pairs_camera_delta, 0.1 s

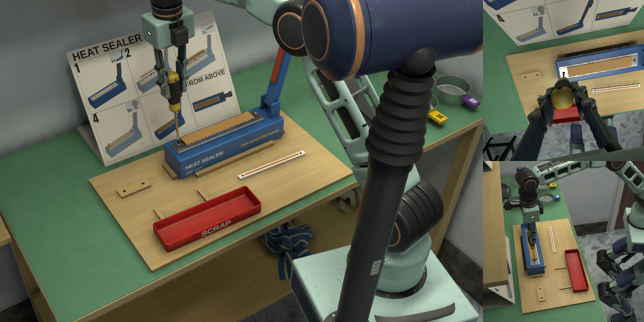R -155 -172 1374, -1 74 67, 78 -41 47, 31. Camera 1806, 2 -75 -66

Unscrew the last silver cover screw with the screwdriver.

position x=-1 y=+3 z=+1 rotation rx=+0.1 ry=-22.3 rz=-20.1 grip=-31
